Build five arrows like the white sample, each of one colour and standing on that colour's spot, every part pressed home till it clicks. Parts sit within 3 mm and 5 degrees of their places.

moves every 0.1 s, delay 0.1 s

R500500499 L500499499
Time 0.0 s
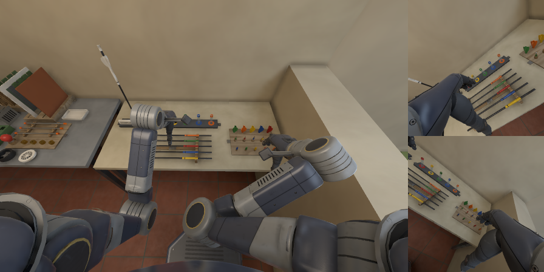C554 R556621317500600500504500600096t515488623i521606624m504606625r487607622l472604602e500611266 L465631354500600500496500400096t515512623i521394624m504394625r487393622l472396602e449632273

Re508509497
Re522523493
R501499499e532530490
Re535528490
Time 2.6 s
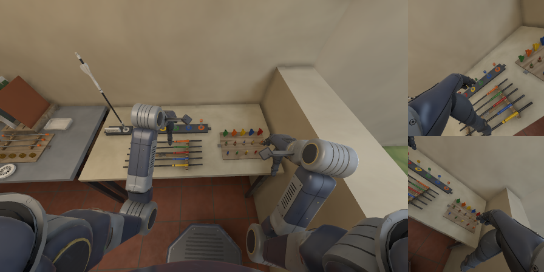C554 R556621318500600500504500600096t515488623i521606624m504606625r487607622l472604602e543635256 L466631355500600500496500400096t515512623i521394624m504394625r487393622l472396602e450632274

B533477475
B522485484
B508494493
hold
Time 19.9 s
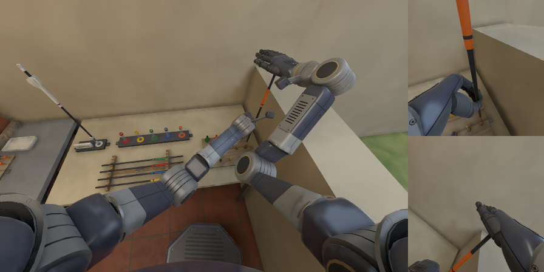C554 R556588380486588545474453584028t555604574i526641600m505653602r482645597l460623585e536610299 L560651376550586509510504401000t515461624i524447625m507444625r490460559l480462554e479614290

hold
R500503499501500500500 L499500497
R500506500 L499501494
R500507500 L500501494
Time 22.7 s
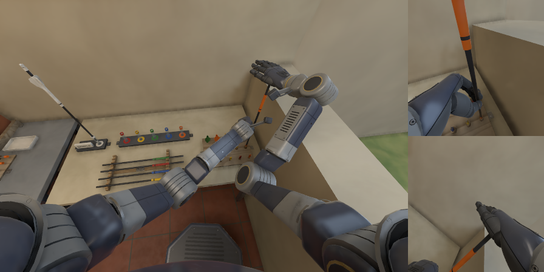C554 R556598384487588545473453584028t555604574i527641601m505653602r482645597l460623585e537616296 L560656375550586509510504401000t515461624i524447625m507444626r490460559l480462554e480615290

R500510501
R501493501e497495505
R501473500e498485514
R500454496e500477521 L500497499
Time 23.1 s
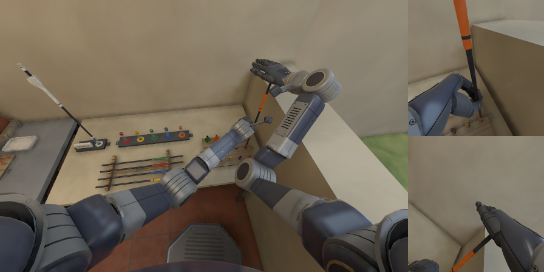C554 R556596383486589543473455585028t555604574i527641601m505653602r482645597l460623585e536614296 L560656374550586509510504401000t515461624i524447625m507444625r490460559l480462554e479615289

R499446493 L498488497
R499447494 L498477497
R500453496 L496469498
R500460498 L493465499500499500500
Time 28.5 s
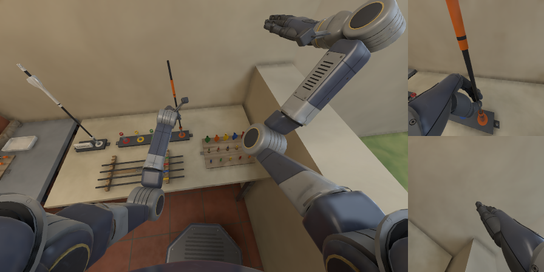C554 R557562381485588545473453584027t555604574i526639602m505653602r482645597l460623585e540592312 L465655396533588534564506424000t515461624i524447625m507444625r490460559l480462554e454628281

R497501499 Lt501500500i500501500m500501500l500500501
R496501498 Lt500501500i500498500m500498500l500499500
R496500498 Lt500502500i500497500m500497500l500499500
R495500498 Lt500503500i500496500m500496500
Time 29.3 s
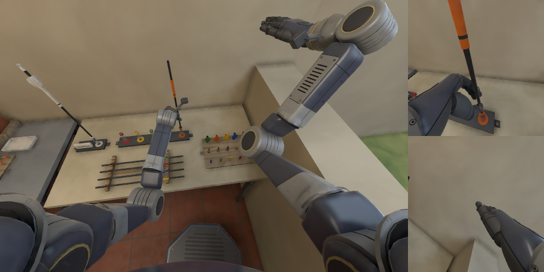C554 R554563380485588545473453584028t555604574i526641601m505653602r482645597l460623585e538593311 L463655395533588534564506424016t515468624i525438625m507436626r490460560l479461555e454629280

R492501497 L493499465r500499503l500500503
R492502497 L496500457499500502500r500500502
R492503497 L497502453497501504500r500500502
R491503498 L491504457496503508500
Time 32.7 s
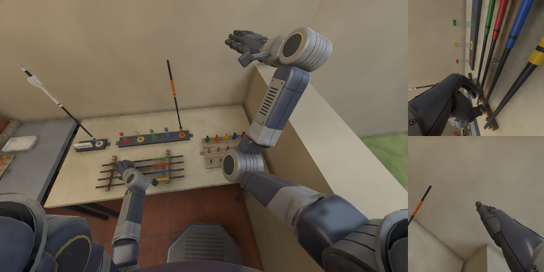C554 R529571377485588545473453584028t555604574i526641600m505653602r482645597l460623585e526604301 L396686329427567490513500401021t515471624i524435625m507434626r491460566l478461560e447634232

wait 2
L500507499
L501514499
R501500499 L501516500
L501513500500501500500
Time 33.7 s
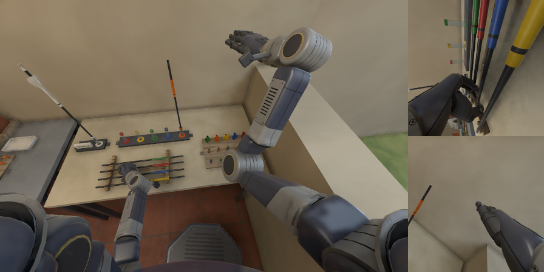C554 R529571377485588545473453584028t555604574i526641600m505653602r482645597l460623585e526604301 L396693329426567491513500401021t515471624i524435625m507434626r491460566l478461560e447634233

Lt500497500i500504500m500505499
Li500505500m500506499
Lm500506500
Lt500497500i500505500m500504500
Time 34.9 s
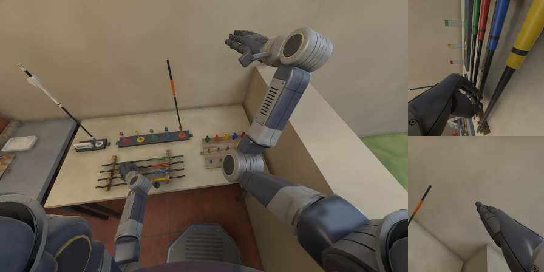C554 R529571377485588545473453584029t555604574i526641600m505653602r482645597l460623585e526604301 L396693329426567491513500401003t515465624i524446625m506446625r490460566l479461559e447634233

Lt501492497i499504498m500504498
Lt501492498i499504499m500504498r500500497l501500497
Lr500500497l501499497
hold
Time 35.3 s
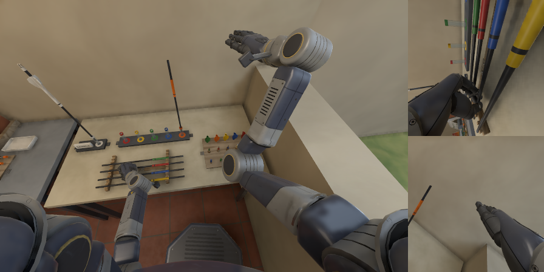C554 R529571377485588545473453584029t555604574i526641600m505653602r482645597l460623585e526604301 L396693329426567491513500401002t515464624i524447625m506447625r490460562l479461556e447634233

Lr500500497l500500498
Ll501501500
Ri500500499
Ll501501500
hold
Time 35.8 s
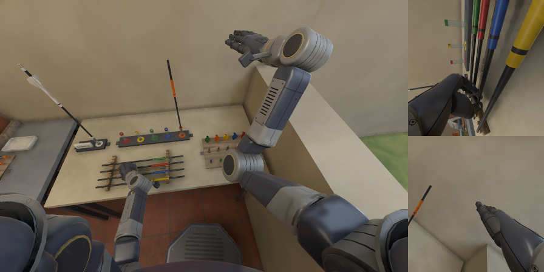C554 R529571377485588545473453584028t555604574i526640601m505653602r482645597l460623585e526604301 L396693329426567491513500401002t515464624i524447625m506447625r491460559l480461554e447634233

Ri501504495
hold
hold
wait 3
L500489499
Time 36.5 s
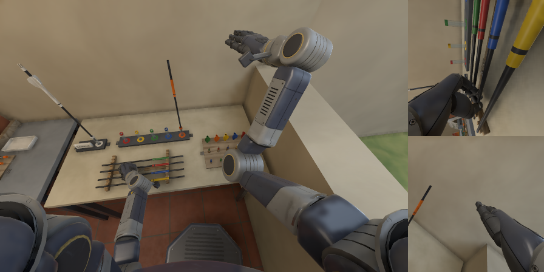C554 R529571377485588545473453584028t555604574i527640601m505653602r482645597l460623585e526604301 L396693329426567491513500401002t515464624i524447625m506447625r491460559l480462554e447634233

L500478499
L503470500500500498500
L507467501501499495500
L512472503502499491500
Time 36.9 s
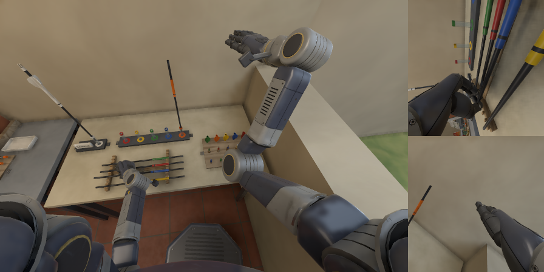C554 R529571377485588545473453584028t555604574i527641601m505653602r482645597l460623585e526604301 L396685329427568491513500401002t516464624i524446626m506447625r491460559l480462554e447634231

L516480505502500487500
L520483506503500484500
L523482506504499483500
L524482507504499482500
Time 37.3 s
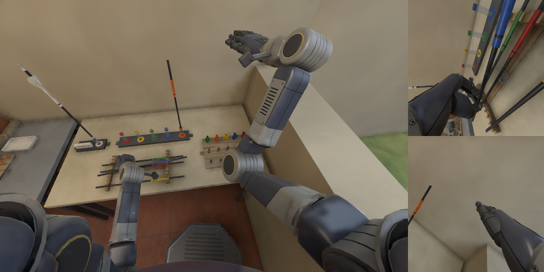C554 R529571377485588545473453584028t555604574i527641601m505653602r482645597l460623585e526604301 L403675331441580493513501401002t516464624i524446626m506447625r491460559l480462554e447634231

L524482507504500481500
L523482507504500481500
L523482506504499482500
L523482507504499482500
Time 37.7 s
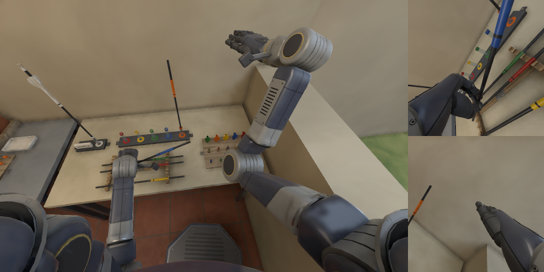C554 R529571377485588545473453584028t555604574i527641601m505653602r482645597l460623585e526604301 L415668335466594498514503401002t516464624i524446626m506447625r491460559l480462554e447634234

L523483507504500481500
L523484506504500481500
L524483506504499482500
L523484506504499482500
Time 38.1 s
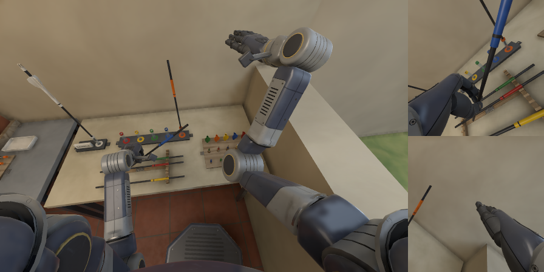C554 R529571377485588545473453584028t555604574i527641601m505653602r482645597l460623585e526604301 L426661338493600504516505401002t516464624i524446626m506447625r491460559l480462554e448635238

L523484507504500481500
L524484507504500481500
L525484507504499482500
L529485508504499482500
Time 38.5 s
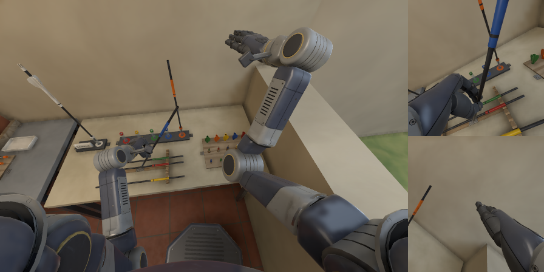C554 R529571377485588545473453584028t555604574i527641601m505653602r482645597l460623585e526604301 L437654341521597509518506402002t516464624i524446626m506447625r491460559l480462554e448635241

L535485510504500482500
L542487512503500483500
L548489514503500485500
L551492515503500489500
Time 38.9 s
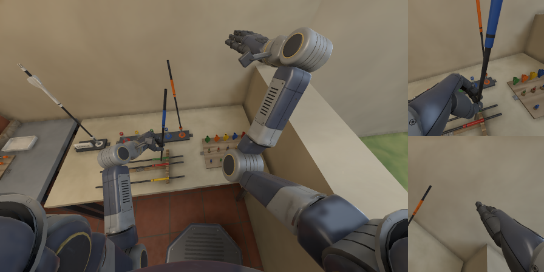C554 R529571377485588545473453584028t555604574i527641601m505653602r482645597l460623585e526604301 L456647347548586515521505402002t516464624i524446625m506447625r491460559l480462554e448635243

L552494515502500492500
L552496515501499495500
L552498514501499497500
L553499514
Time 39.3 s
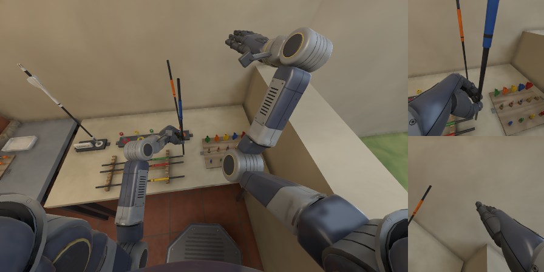C554 R529571377485588545473453584028t555604574i527641600m505653602r482645597l460623585e526604301 L480645354557580517522505403002t516464624i524446625m506447625r491460559l480462554e447636249

L553500515
L552500516
L552500515
L553500515
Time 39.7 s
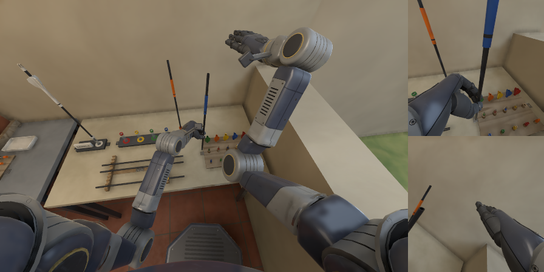C554 R529571377485588545473453584028t555604574i527641600m505653602r482645597l460623585e526604301 L500645360557580517522505403002t516464624i524446625m506447625r491460559l480462554e449635257

L552500515
L548500514
L543500512
L533499509
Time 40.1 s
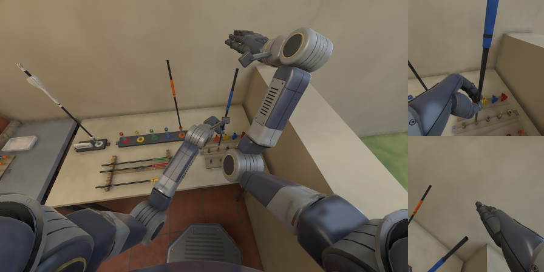C554 R529571377485588545473453584028t555604574i527641600m505653602r482645597l460623585e526604301 L525646368557580517522505403002t516464624i524446625m506447625r491460559l480462554e459631273

L522499505
L510499502
hold
L499499499
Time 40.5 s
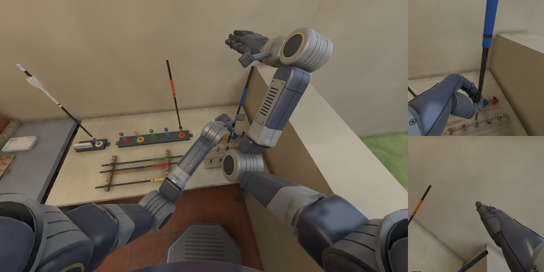C554 R529571377485588545473453584028t555604574i527641600m505653602r482645597l460623585e525604301 L533646370557580517522506403002t516464624i524446625m506447625r491460559l480462554e462629276

hold
hold
hold
R500508499 L499505503500500498500
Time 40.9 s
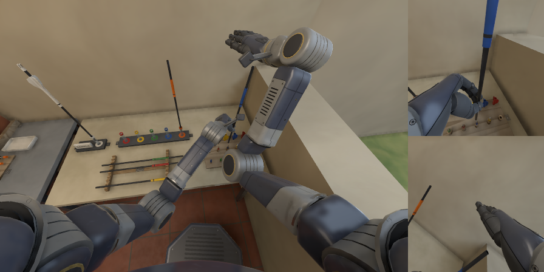C554 R529571377485588545473453584028t555604574i527641600m505653602r482645597l460623585e526604301 L533645370557580518522506403002t516464624i524446625m506447625r491460559l480462554e462629276

R500519499e499514488 L499510506500500496500
R500528498501501499500e500520482 L498512505500500496500
R500532498e503523479 L498511502
R500528498 L499506500500500499500
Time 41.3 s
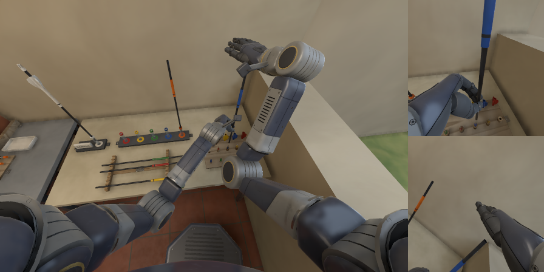C554 R530578377486588545474453584028t555604574i527641600m505653602r482645597l460623585e526609296 L533649372561577517522504403002t516464624i524446625m506447625r491460559l480462554e461629276

R500519498 L500501499
R500509499
R500502499
R500500499
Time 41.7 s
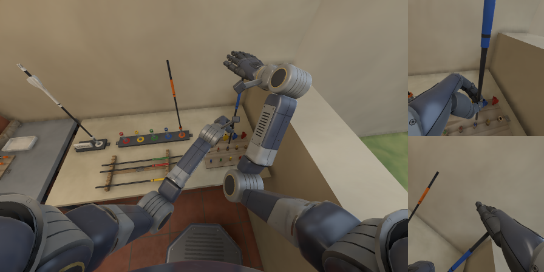C554 R530588377486588546474452584028t555604574i527641600m505653602r482645597l460623585e527616290 L533651373561577517522504403002t516464624i524446625m506447625r491460559l480462554e461629276

hold
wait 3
R498498499
hold
R499499498
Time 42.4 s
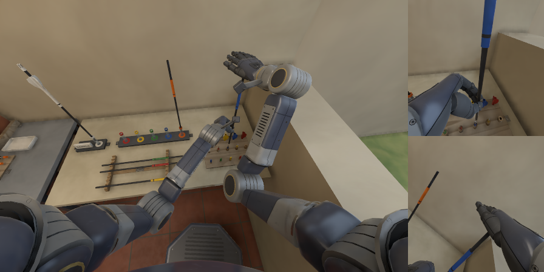C554 R530588377486588546474452584028t555604574i527641600m505653602r482645597l460623585e527616290 L533651373561577517522504403002t516464624i524446625m506447625r491460559l480462554e461629276

R500500498
hold
R499501499 L499500498
R497505499i500500499 L498501495
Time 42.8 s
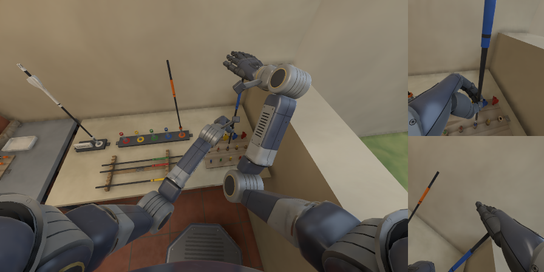C554 R529588377486588546474452584029t555604574i527641600m505653602r482645597l460623585e527616290 L533651373561577517522504403002t516464624i524446625m506447625r491460559l480462554e461629276

R496507499499500501500 L498501494
R496507499 L498501494
R497505499500499500500i500504495 L499501496
L499501498
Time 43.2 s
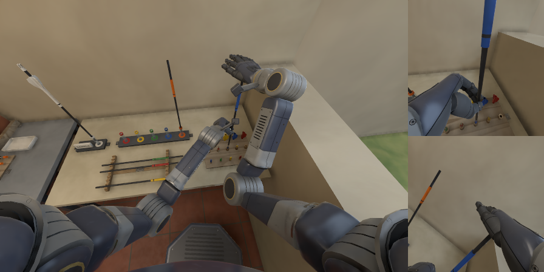C554 R528591377486588545474453584027t555604574i526639603m505653602r482645597l460623585e527617288 L532652371561577517522504403002t516464624i524446625m506447625r491460559l480462554e460630274

R500500499500500500500 L500502499
L500503499
L500503499
L499503499
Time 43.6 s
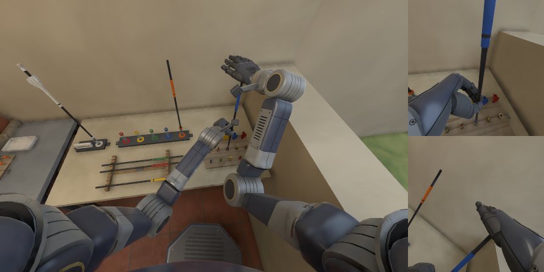C554 R528591377486588545474453584028t555604574i526640601m505653602r482645597l460623585e527617288 L532653371561577517522504403002t516464624i524446625m506447625r491460559l480462554e460630273

L499502499
hold
hold
R499508499 L500501499
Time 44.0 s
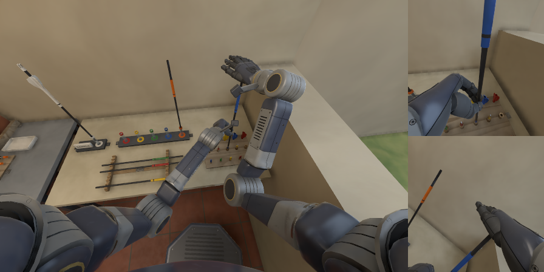C554 R528591377486588545473453584028t555604574i526640601m505653602r482645597l460623585e527617288 L532654371561577517522504403002t516464624i524446625m506447625r491460559l480462554e460630273

R499516499 L500503499
R499518499 L500504498
R499515501 L500504498
R499515502 L500502499
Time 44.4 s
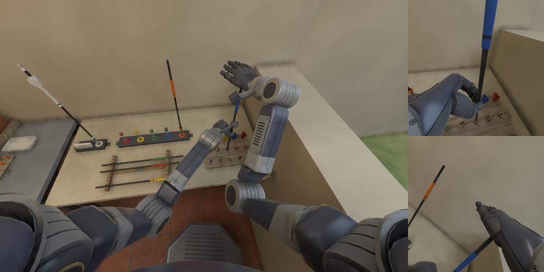C554 R527597377485588545473453584028t555604574i526641601m505653602r482645597l460623585e528620284 L532656370561577517522504403002t515464624i524447625m506447625r491460559l480462554e460631273

R499518502500500499500
R499523504
R499527505
R500528505
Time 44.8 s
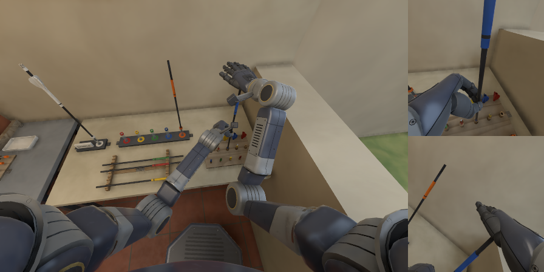C554 R527598379487587547473452583028t555604574i526641601m505653602r482645597l460623585e529622284 L532656372561577517522504403002t515463624i524446626m506446625r491460559l480462554e460631275

hold
R502527504
hold
R501524503
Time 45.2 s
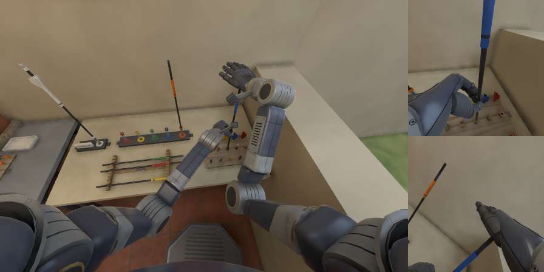C554 R527598380488588546473453584028t555604574i526641601m505653602r482645597l460623585e529621285 L532656372561577518522504403002t515463624i524446626m506446625r491460559l480462554e460631275

R501511503
R501494502e496495504
R501474501
R500454497 L500497499
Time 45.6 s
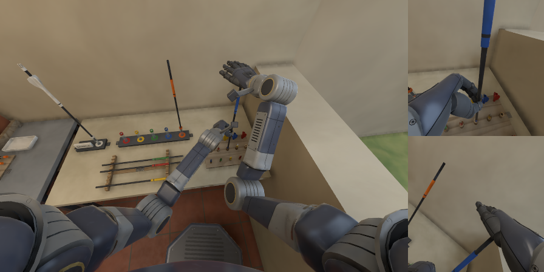C554 R527596379487589543473455585028t555604574i526641601m505653602r482645597l460623585e528619286 L532656371562577517522504403001t515463624i524446626m506446625r491460559l480462554e460631273

R500446493 L499489497
R500447493 L499479497
R501453496 L498470498
R501460498 L495466499500499500500
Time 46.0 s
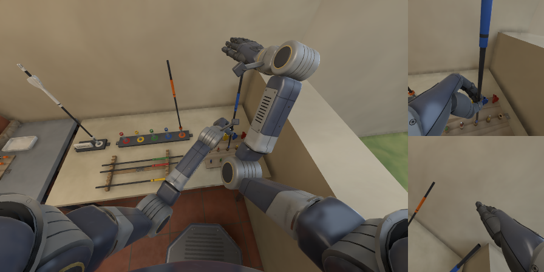C554 R528574377486588545473453584028t555604574i526641601m505653602r482645597l460623585e525608297 L532650370561577517522504403001t516463624i524446626m506447625r491460559l480462554e460630274

R500470498e495476515 L486470500500497500500
R500480498 L475477499500495501500
R499489498 L462485497500493501500
R500496498 L454490497500491500500
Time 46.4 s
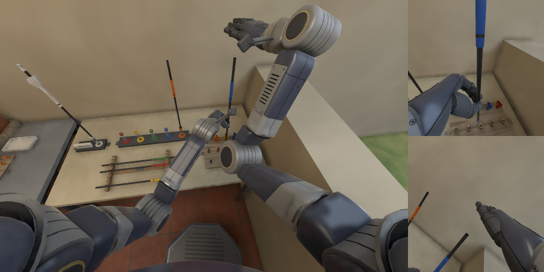C554 R528562377486588545473453584028t555604574i526641601m505653602r482645597l460623585e523597304 L524638370560577521528505404001t516463624i524446626m506447625r491460559l480462554e459630274

L449493497499489501500
L449494497499489501500
L449494497500489501500
L449493498500489501500
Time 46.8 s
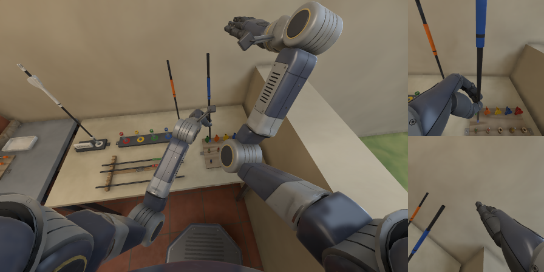C554 R528562377486588545473453584028t555604574i526641600m505653602r482645597l460623585e524597305 L501635370555578530543504410001t516463624i524446626m506447625r491460559l480462554e455633268

L449493497499490501500
L449493497499490501500
L449493497500489501500
L449493498500489501500
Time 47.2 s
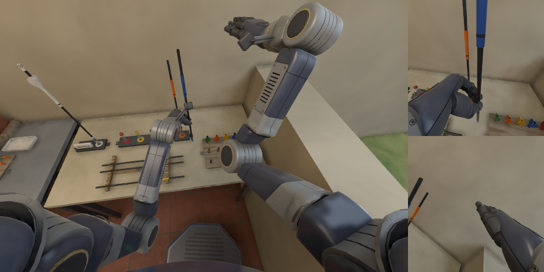C554 R528562377486588545473453584028t555604574i526641600m505653602r482645597l460623585e524597305 L479632369549579537557504418001t516463624i524446626m506447625r491460559l480462554e451634263

L449493499500489501500
L450493502500489501500
L454494509499490501500
L459494518499492501500
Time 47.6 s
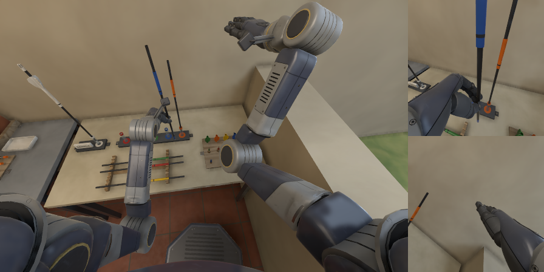C554 R528562377486588545473453584028t555604574i526641600m505653602r482645597l460623585e524597305 L456629371541580545569504428001t515463624i524446626m506447625r491460559l480462554e450635262

L470496530500495501500
L482498539500497501500
L490499539
L495500533
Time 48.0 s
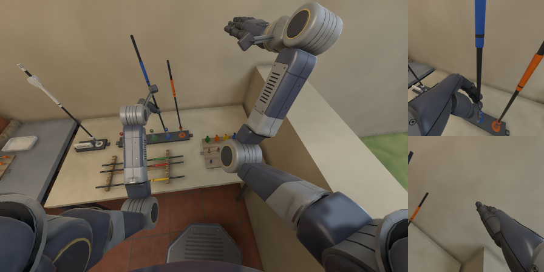C554 R528562377486588545473453584028t555604574i526641600m505653602r482645597l460623585e524597304 L444628385537580546574504433001t516463624i524446626m506447625r491460559l480462554e450631274

L498503522
L500507511
L500505503
hold
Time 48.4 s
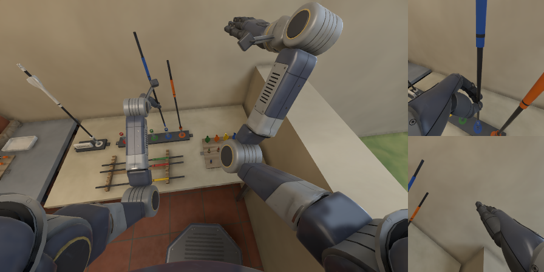C554 R528562377486588545473453584028t555604574i526641600m505653602r482645597l460623585e524597304 L443631393537581546574504433001t515463624i524446626m506447625r491460559l480462554e450628282

hold
hold
hold
hold
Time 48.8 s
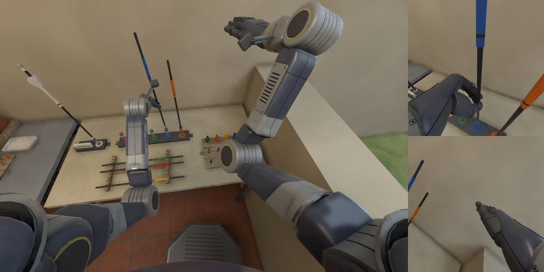C554 R528562377486588545473453584028t555604574i526641600m505653602r482645597l460623585e524597304 L443631394537580547574505433001t516463624i524446626m506447625r491460559l480462554e450628282

L502499499
R501500499
hold
hold
hold
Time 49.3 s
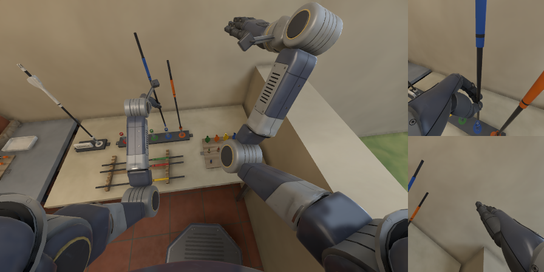C554 R528562377486588545473453584028t555604574i526641600m505653602r482645597l460623585e524597304 L443631394537580547574505433001t516463624i524446626m506447625r491460559l480462554e451628282

L500506499501500501500
L500513498502500501500
L501515498
L501514498
